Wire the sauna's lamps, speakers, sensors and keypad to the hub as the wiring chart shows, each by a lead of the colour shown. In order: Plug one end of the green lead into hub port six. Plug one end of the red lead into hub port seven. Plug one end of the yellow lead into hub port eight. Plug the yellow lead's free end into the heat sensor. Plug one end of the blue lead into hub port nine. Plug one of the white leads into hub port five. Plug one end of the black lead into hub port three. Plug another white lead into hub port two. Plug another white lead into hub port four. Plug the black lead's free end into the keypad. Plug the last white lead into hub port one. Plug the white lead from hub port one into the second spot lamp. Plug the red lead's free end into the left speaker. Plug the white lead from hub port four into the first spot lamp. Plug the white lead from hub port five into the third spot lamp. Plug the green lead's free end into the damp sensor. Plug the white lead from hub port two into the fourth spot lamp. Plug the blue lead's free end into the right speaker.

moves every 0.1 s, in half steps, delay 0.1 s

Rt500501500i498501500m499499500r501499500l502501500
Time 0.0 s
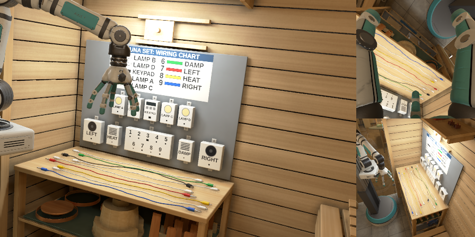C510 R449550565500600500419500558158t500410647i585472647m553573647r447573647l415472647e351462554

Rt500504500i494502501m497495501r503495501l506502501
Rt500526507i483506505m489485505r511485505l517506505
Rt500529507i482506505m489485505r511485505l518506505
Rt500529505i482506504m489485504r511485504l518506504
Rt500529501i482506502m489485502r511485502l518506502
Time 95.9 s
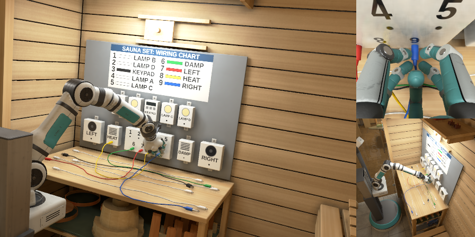C510 R486629705525574562532554422024t500476647i524492647m510511645r513483593l487495645e408544595

Rm499501501
hold
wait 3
R500496500
hold
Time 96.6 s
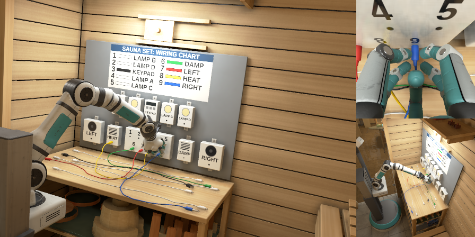C510 R486629705525574562532554422025t500476647i524492647m510513646r513483593l485495646e408544595

hold
hold
R488480479
R475460461
R454444458500494497500
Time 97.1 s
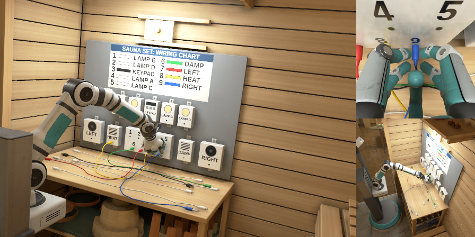C510 R485626703525574562532554422025t500476647i524492647m510513646r513483593l485495646e405541591

R434446469500484497500
R418460493496476498500
R412474517494470500500
R411486531494466500500
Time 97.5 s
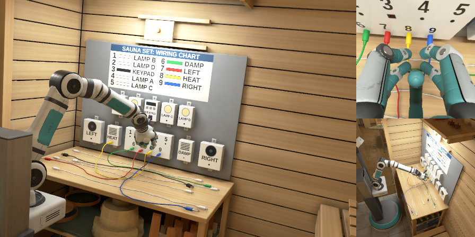C510 R469616699518574564544552427025t500476647i524492647m510513646r513483593l485495646e396536584

R415490533496464498500
R419492532497464500500
R421492530497466500500
R423494533497466500500
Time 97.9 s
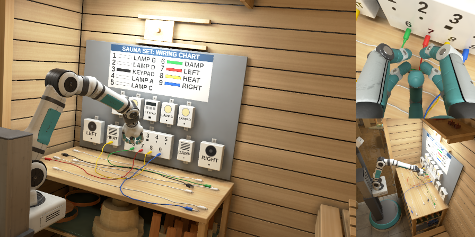C510 R450615706502577564562550439025t500476647i524492647m510513646r513483593l485495646e394536586

R425496535498464501500
R428500532498464501500
R429502531500466500500
R429504531501466502500
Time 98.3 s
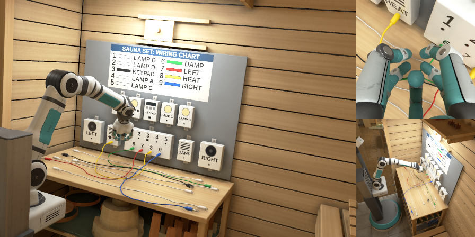C510 R431614715484578561578548459025t500476647i524492647m510513646r513483593l485495646e393538591

R429508531500464503500
R431512533500464503500
R431518533501466502500
R431522533501466502500
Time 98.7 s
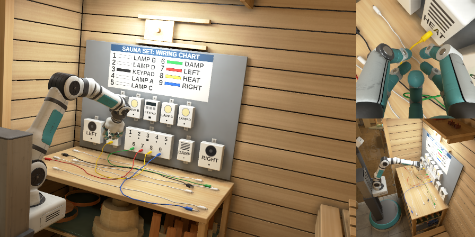C510 R415618722467578554585549481025t500476647i524492647m510513646r513483593l485495646e394541599

R429526531501466504500
R429532531501466504500
R431540533501464504500
R428546532502466506500
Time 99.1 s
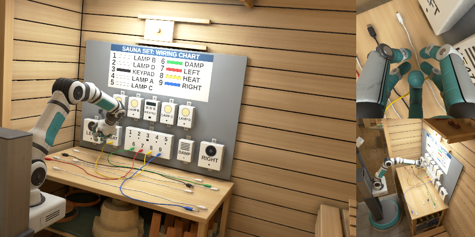C510 R398625730452577543586551504025t500476647i524492647m510513646r513483593l485495646e394549610

R431550530502468506500
R443544525501476504500
R457534518500484503500
R480516507501492502500
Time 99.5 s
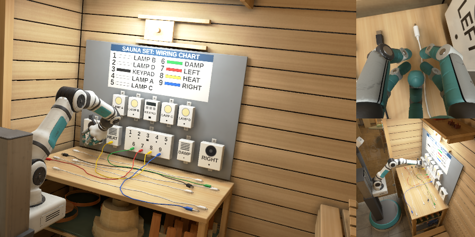C510 R386634735443575534582553519025t500476647i524492647m510513646r513483593l485495646e393558620

hold
hold
hold
hold
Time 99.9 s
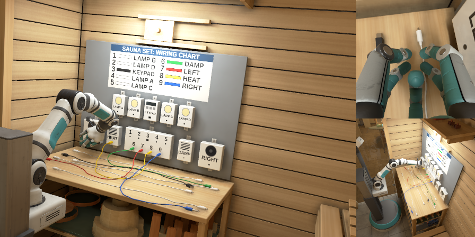C510 R384636736442575533582554521025t500476647i524492647m510513646r513483593l485495646e393558621

hold
hold
R503498497
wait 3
R479508512500498500500
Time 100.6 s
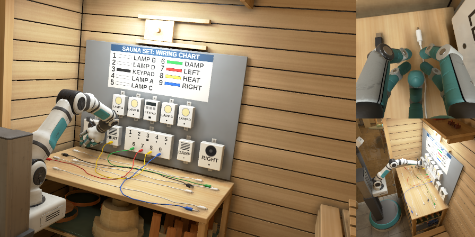C510 R384636736442575533582554521025t500476647i524492647m510513646r513483593l485495646e393558621

R459518529500494500500
R453526534500492500500
R462526529501494502500
R476528521501494502500
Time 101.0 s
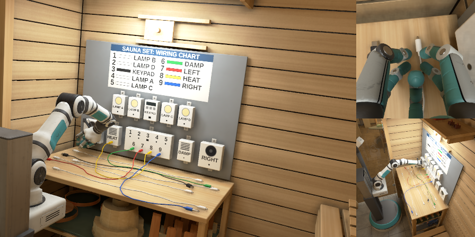C510 R375641743441575530580554525025t500476647i524492647m510513646r513483593l485495646e391566628

R488530513501494502500
R496522508
R501512502500500500500
hold
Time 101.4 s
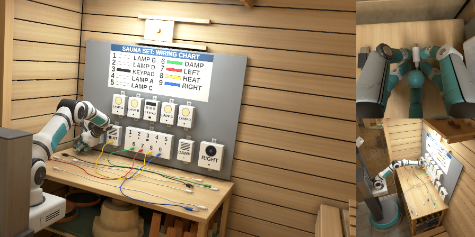C510 R373647745439574529579554528025t500476647i524492647m510513646r513483593l485495646e391571631

hold
hold
R502498499m495493499l508503499
hold
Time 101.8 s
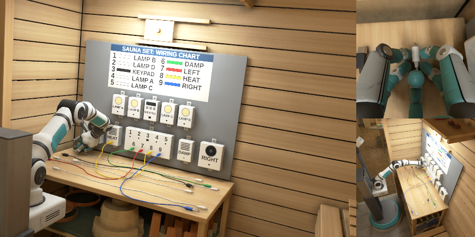C510 R374647745440574529580554527024t500476647i524492647m509512646r513483593l486495646e391571631

Rm494492497l509503498
Rm495493497l508503497
Rm492490494l512504494
Rm491490492l513505493
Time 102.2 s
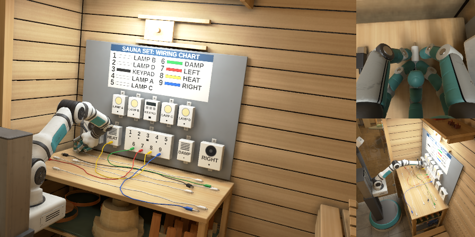C510 R374647745440574529580554527018t500476647i524492647m504504645r513483593l494497645e391571631

Rm489489490l513506491
Rm488490490l514508490
Rm487491490l513509490
Rm486492490l513510490
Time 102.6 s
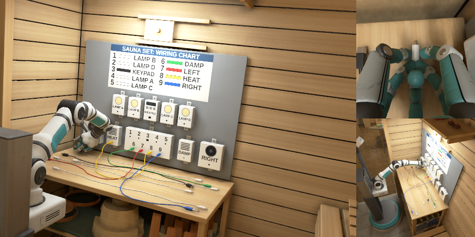C510 R374647745440574529580554527018t500476647i524492647m505504645r513483593l495497645e391571631

hold
hold
hold
Rm495494494l506503495
Rm493492492l510504493
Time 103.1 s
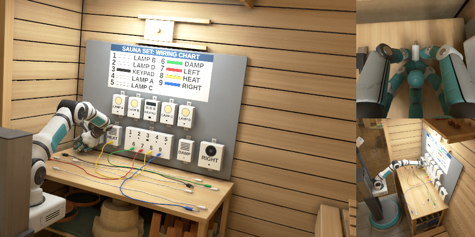C510 R374647745440574529580554527018t500476647i524492647m504504645r513483593l495497645e391571631

hold
Rl509505493
hold
hold
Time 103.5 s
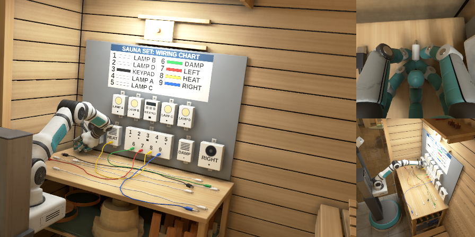C510 R374647745440574529580554527018t500476647i524492647m505504644r513483593l495497645e391571631

hold
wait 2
R499468490503500500500
R499438480504502499500
R504414471502512496500
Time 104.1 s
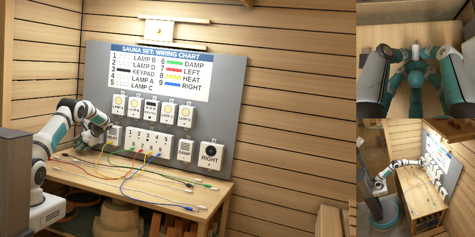C510 R373641743440574530580553528018t500476647i524492647m505504644r513483593l495497645e390566628

R513406463499522496500
R531412456499530496500
R548430451496534495500
R561450451495534497500
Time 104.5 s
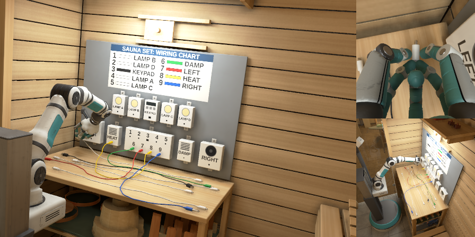C510 R380623735450576541586551509018t500476647i524492647m505503644r513483593l495496645e388549613

R568464453495534497500
R571474453494536500500
R572480455494536500500
R575484455496536498500
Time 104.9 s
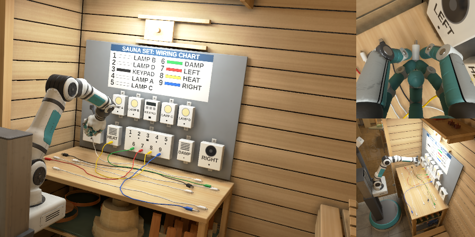C510 R396617725464579550585550484018t500476647i524492647m505503644r513483593l495496645e388541600

R575486455497536500500
R576486454497536500500
R579488454499536498500
R582488454500536500500
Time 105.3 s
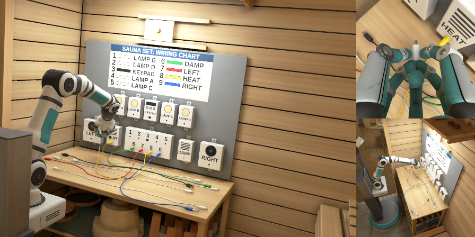C510 R413615716479579557577550460018t500476647i524492647m505503644r513483593l495496645e388536590

R583490453500536500500
R586490450502536499500
R589490451502534499500
R591490449503534500500
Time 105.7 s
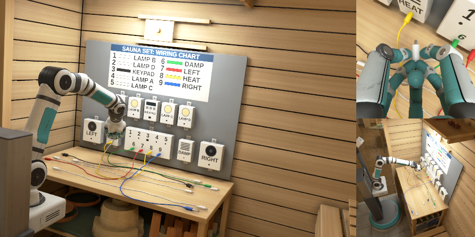C510 R433612706494579562563550441018t500476647i524492647m505503644r513483593l495496645e389534583

R591490449503534500500
R592490451503532500500
R592492451502530499500
R593490452503528497500
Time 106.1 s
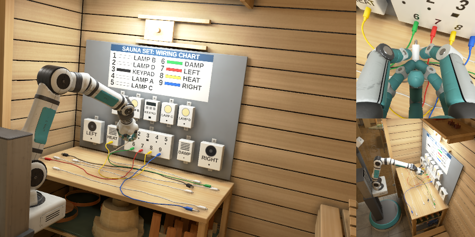C510 R454611696509577563547552429018t500476647i524492647m505503644r513483593l495496645e390533578

R593490452503526497500
R596494458503524497500
R596498468503522497500
R594508496502516499500
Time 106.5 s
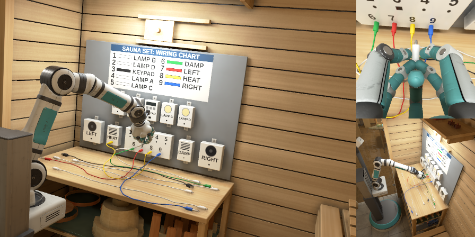C510 R475610688522575562534554423018t500476647i524492647m505503644r513483593l495496645e394533578

R586516524502508499500
R560520540
R533514543502500496500
R512506527
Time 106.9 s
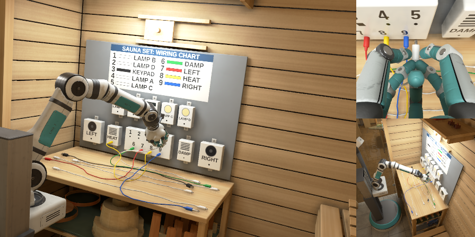C510 R490614696524575562532554422018t500476647i524492647m505503644r513483593l495496645e404539587

hold
hold
hold
hold
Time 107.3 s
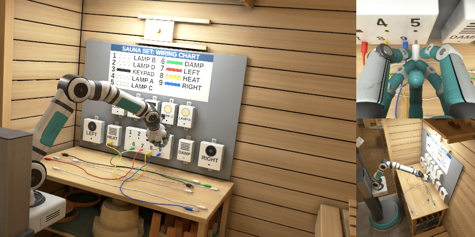C510 R490614696525574562532554422018t500476647i524492647m505503644r513483593l495496645e405540588

hold
R499498498
hold
R499498498
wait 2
R503500510
R507502520
R507500518
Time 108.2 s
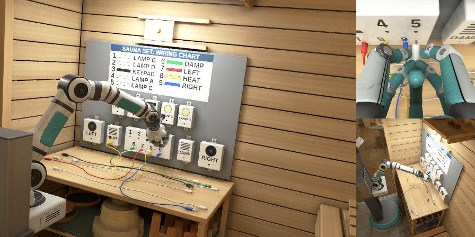C510 R490615699525575562532554422018t500476647i524492647m505503644r513483593l495496645e406541590

R505498509
R502496506
R502496506
R501496504
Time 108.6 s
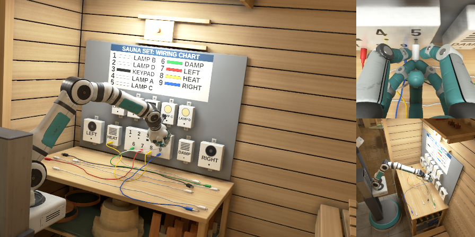C510 R491615701525575562532554422018t500476647i524492647m505504644r513483593l495497645e407542591

R501496504
R503496503
R501496502
hold
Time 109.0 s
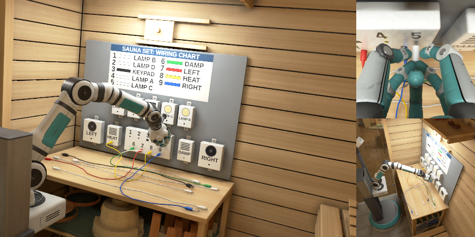C510 R492614702525575562532554422018t500476647i524492647m504505645r513483593l494498645e407543592

hold
R501496502
R501494504
R501492504
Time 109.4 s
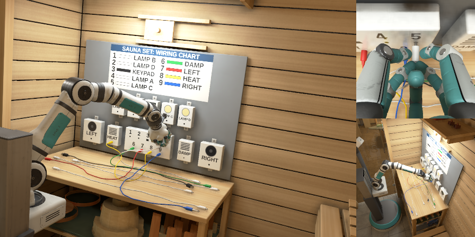C510 R492614702525575562532554422018t500476647i524492647m503506645r513483593l493499645e408543592

R501492504504500499500
R501494504515500496500
R500498503523500491500
R501500502527500488500
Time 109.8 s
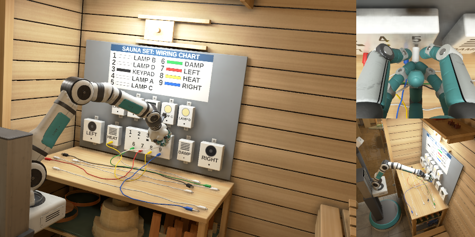C510 R492613702527568568534559427019t500476647i524492647m502506645r513483593l492499645e406541590

R501500502525500489500
R505500503519500492500
R506498508512500495500
R506496510
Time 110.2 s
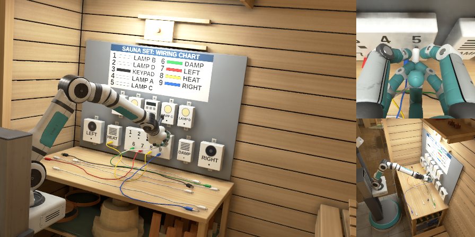C510 R492613702530557577538567436019t500476647i524492647m502507645r513483593l492499646e406540588

R506496513
R509496516l513502492
R509498516m496488492l513501492
R507500518l512502493
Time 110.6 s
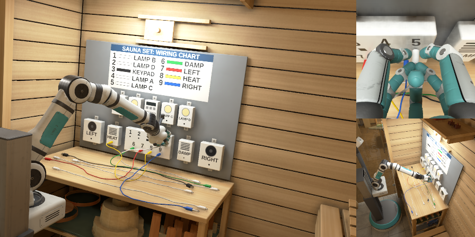C510 R493612704530557577538567436019t500476647i524492647m503507645r513483593l492499645e406541589

R507500518
R506500516
R504504507
R500506500
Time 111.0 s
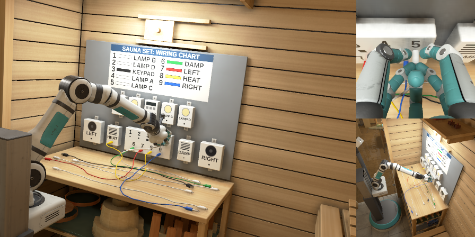C510 R493612704530557577538567436020t500476647i524492647m503508645r513483593l492500645e406541589

R499506496
R498502494m493491493l509505494
R497500497
hold
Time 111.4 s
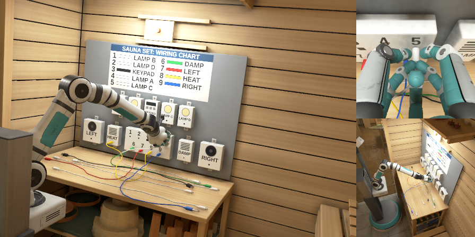C510 R492613703530556577538567436019t500476647i524492647m505505644r513483593l495497645e406540588

hold
Rm504506501l493498501
hold
Rm504506501l493498501
Rm505507501l492498501
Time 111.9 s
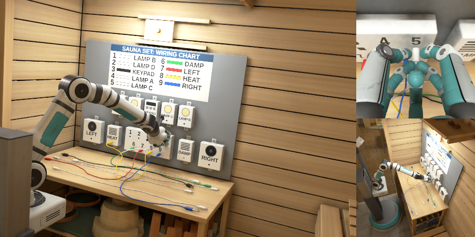C510 R492613703530556577538567436022t500476647i524492647m508509645r513483593l490495645e406540588

Rm502505501l495499501
Rm501502502
Rm499500501l499500501
Rl500501501
hold
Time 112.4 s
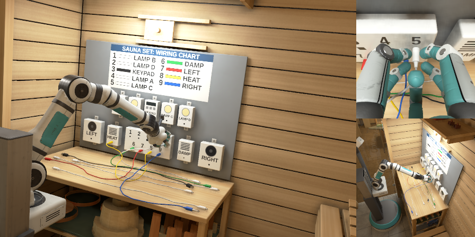C510 R492613703530556577538567436025t500476647i524492647m510513646r513483593l484495647e406540588

Rm499500500
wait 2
R489480478500502500500
R475460458502502499500
R451450452502494496500
